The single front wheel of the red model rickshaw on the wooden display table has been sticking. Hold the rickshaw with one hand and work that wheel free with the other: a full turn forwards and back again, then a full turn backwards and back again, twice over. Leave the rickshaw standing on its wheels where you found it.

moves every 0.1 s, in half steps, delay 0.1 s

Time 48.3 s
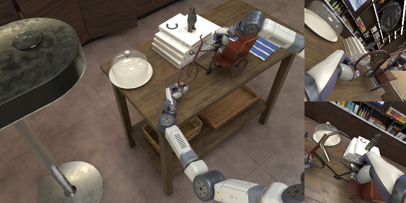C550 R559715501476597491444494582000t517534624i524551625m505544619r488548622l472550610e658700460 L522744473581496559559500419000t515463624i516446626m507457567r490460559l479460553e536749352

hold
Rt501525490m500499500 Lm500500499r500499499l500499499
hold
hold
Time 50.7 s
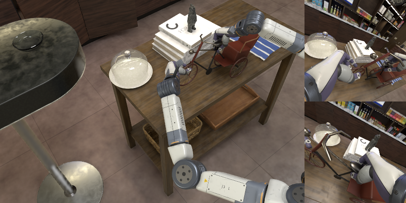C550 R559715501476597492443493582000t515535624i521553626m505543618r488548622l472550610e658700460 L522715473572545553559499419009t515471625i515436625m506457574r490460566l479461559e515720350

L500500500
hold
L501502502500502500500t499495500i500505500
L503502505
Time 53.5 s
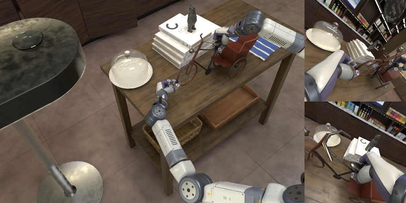C550 R559714500476597491444493582000t516535624i519552625m505544619r488548622l472550610e658700460 L511729466579522557558500419000t514462625i516445626m507455565r490458558l478459552e521738345

Ri502487495 L554418537480502528500
L561450543484500523500t502491497r500499500
L544480530490500516500
L521492516
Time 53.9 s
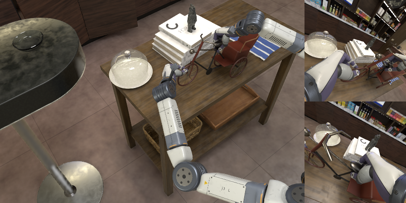C550 R560715501476597492443493582000t515535624i519553625m505544618r488548622l472550610e658700460 L521716472574543552558499418000t515462625i516445626m507455565r490458557l478459552e516723349

L505498503
hold
hold
hold
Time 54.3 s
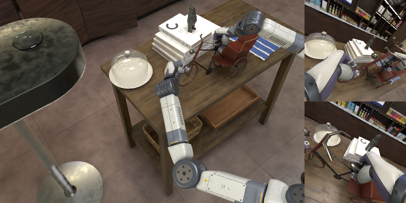C550 R559715501476597492443493582000t515535624i519553625m505544618r488548622l472550610e658700460 L522715473573545551558500418000t515462625i516445626m507455565r490458558l478459552e516721351

L501500502t501493498i501507498
L501500502t500498499i500502499
Lt500501500i500499500
Rt500524490m500500501 L498500499t500503500i500497500
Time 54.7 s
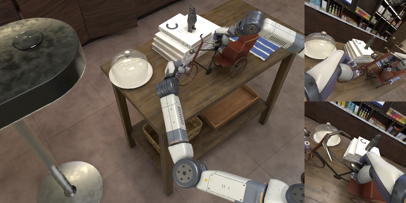C550 R559715501476597492443493582000t515535624i519553625m505544618r488548622l472550610e658700460 L522715473573545551558500418000t515463625i516444626m507455565r490458558l478459552e516721351

L497500497t500505500i499495500
L493502494501500498500t500509499i499491499m500502503r500502503l500501503
L477508484504500493500t500506500i499494500m500502504r500502504
L460520473510500486500m500500503r500502504e495524472
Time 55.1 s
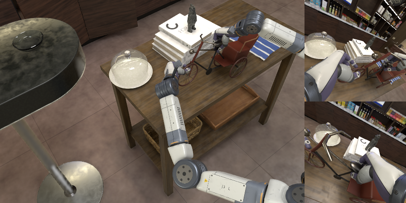C550 R559715501476597492443493582000t515535624i519553625m505543618r488548622l472550610e658700460 L521715472574544552557500418007t515469624i515438625m507457566r490459559l478460553e516721351

L447548465514500479500m500500502r500502503l501502503
L447576465517500474500t500499500m500500502r500501503l501502503
L470600480520500470500
L498608499522500471500m499500502r500500502l501500502
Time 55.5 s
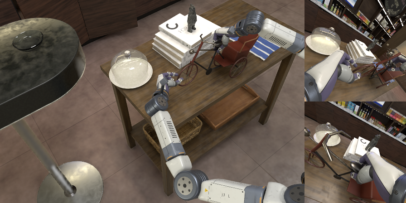C550 R559715500476597492443493582000t515535624i519553625m505543618r488548622l472550610e658700460 L511726466579527555557499418009t515471625i515435626m507457569r490461563l479462557e517730345

L531602523520500470500m499500502r500499502
L554580539520500472500m500500502
Rm500499500 L561548543516500477500m500500502l500499501
L554522537513498483500m500500502
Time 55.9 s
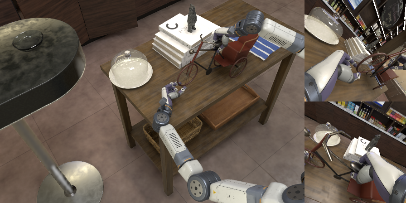C550 R559715501476597492443493582000t515535624i519553625m505543618r488548622l472550610e658700460 L518743471582502557557500418009t515470625i515435626m506457571r490460566l479462559e529745350

L531502523507498489500m500500502
Lm500499502
hold
L500500500
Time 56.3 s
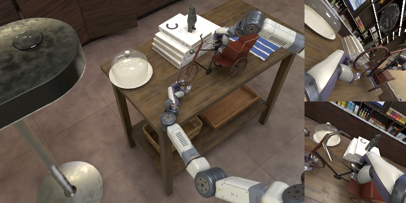C550 R559715501476597492443493582000t515535624i519553625m505543618r488548622l472550610e658700460 L524744475582494558558499418009t515470625i515436626m507457574r490460566l479461559e536748354

hold
hold
hold
hold
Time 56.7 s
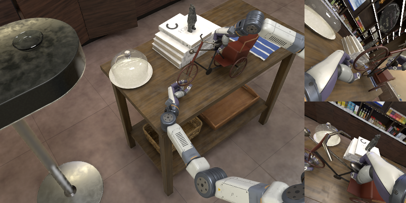C550 R559715501476597492443493582000t515535624i519553625m505543618r488548622l472550610e658700460 L524744475582495558558499418009t515470625i515436626m506457574r490460566l479461559e536748354

L500498500
hold
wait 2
L501498502t500494500i501507500
L503496503
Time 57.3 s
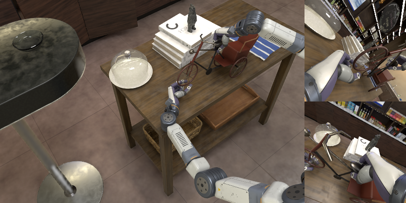C550 R559715501476597492443493582000t515535624i519553625m505543618r488548622l472550610e658700460 L524744475582495558558499418009t515470625i515436626m506457574r490460566l479461559e536748354

Rt499524490m500499499 L503496503502498499500i501507500
Lt500495500i501507500
Lt500495500i501507500
L497500497499500502500t500495500i501506499
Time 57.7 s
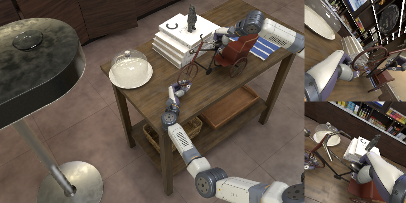C550 R559715501476597491443493582000t515535624i519553625m505543618r488548622l472550610e658700460 L524743475581494558558500419000t515464625i516444627m506457574r490460566l479461559e537749354

L479498484494502507500t501496498i501506498
L458492470490502514500t501492497i501510497m500500497r500500497l500500498
L440464459484500523500e433464455
L440438455481500526500t501490497i502511497m500500497r500500497l501500497e420446450
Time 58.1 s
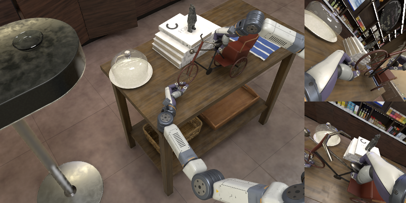C550 R559715501476597491443493582000t515535624i519553625m505543618r488548622l472550610e658700460 L519743471582502558558500418000t515463625i516445626m506456573r490460564l479461558e533747352

L455406467480500530500m500500497r500500497
L485394488480500530500m500500497l501499498
L519392513480500530500i501510497m500500497r500500497l500499498
L547410533478500527500
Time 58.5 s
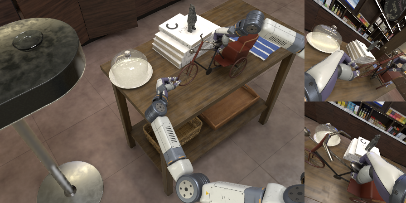C550 R559715500476597491444493582000t515535624i519553625m505543618r488548622l472550610e659700460 L512725466578527556558500419000t515463625i517446626m506456569r490460561l479460555e518734344

L558438540481500524500m500500497r500499497l500500498
L552466537487500519500
L531490523493500511500
L512498509t501491497m500499498r500499499l500499499
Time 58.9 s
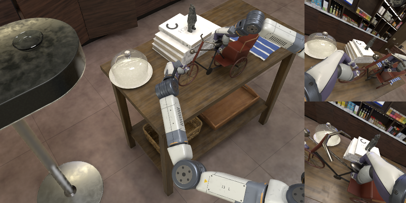C550 R560715501476597491443493582000t515535624i519553625m505543617r488548622l472550610e658700460 L522715473573545552558500419000t515463625i516446626m507456566r490459558l479460553e515720350

hold
L500500500
hold
hold
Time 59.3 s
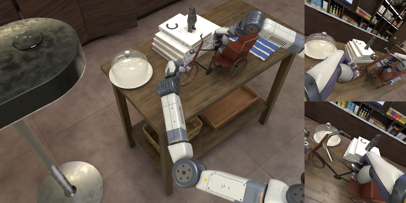C550 R559715500476597491443493582000t515535624i519553625m505543617r488548622l472550610e658700460 L522715473572545552559500419000t515463625i516446626m506455564r490458558l478459552e515720351

L501500502t501495499i501505499
L501500502t500499500i500499500
Lt500502500i500498500
L498500499t500504500i499496500
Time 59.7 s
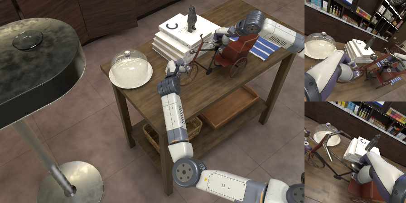C550 R559715501476597491443493582000t515535624i519553625m505543617r488548622l472550610e658700460 L523715474572545552558500419000t515464625i516446626m506455564r490458558l478459552e515720351

Lt500510499i498486499m500501503r500500502l500500502
L493502494501500498500t500510499i498483499m500501505r500502503l500500503
L477508484504500493500t500504500i499489498m500501507r500501506l501502505
L458518470510500486500t500499500i500498499
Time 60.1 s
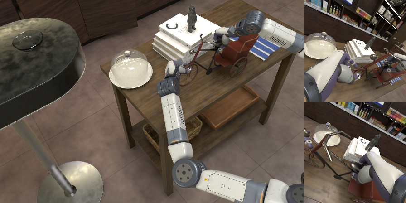C550 R559715501476597491444493582000t515535624i519553625m505543617r488548622l472550610e658700460 L522715473573544552558500419013t515473624i515433626m507456568r490460560l478459555e515720351

L444546462516500479500i500504500m500500505r500500504
L446576463519500474500m500500502l500500502
L465602476520500470500t500499500m500500502r500500502l500500502e534582482
L495608497520500470500e549580503
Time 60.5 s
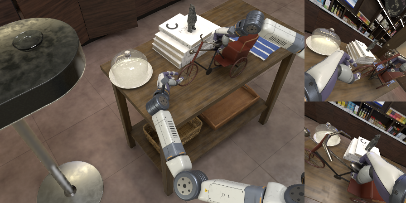C550 R559715501476597491443493582000t515535624i519553625m505543617r488548622l472550610e658700460 L512725466578527556558500419010t515471624i515435626m507457573r490460565l479461558e516730345

L529602522520500470500i500501500e566576526
L554582539520500472500e574566542
Rt499524490i501487495 L561550543519500476500e567544545
L554524537515500481500
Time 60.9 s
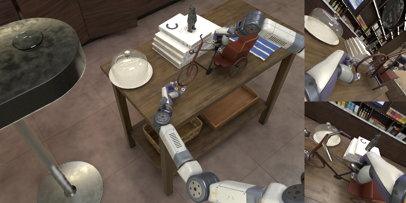C550 R559715501476597491444493582000t515535624i519553625m505543617r488548622l472550610e658700460 L518742471582503558558499418010t515471624i515436626m507457573r490460566l479461560e528745349

L531504523
Rt497525490m500506505
hold
Rt497524490i498489496m500501501
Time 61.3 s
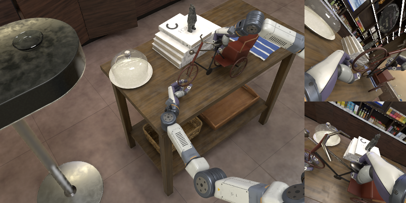C550 R559715501476597491444494582000t515535624i522552625m505543618r488548622l472550610e659700460 L524744475581495558558500419010t515471624i515436626m507457573r490460566l479461560e536748354

hold
hold
L502502501501498498500t500495500i501506500
L504502501
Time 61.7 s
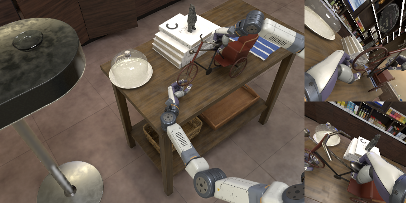C550 R559715501476597491444493582000t514535624i521553626m505543618r488548622l472550610e658700460 L524744475581495558558500419009t515471624i515436626m507457573r490460566l479461560e535748354

Rt498524490i499487495 Lt500495500i501506500
L501498502t500495500i500506500m500500501
Rm500499500 Lt500496500i500505500
L497500497499500502500t500495500i501506500
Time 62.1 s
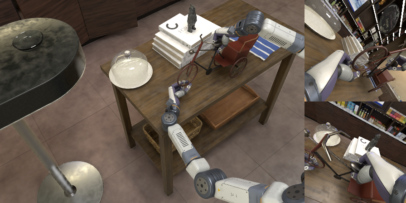C550 R559715501476597491444494582000t515535624i522553625m505543618r488548622l472550610e658700460 L524744475581494559559500419000t515465624i516443626m507457574r490460566l479461560e536749354

L479498484494500507500t500499499i500503499
L458492470490500514500t500495498i501507497m500500499r500500499l500500499
L439466457484500521500t501493497i502509496m500500497r500500497l500500497
L438438454481500526500t501491497i501506497l501500497
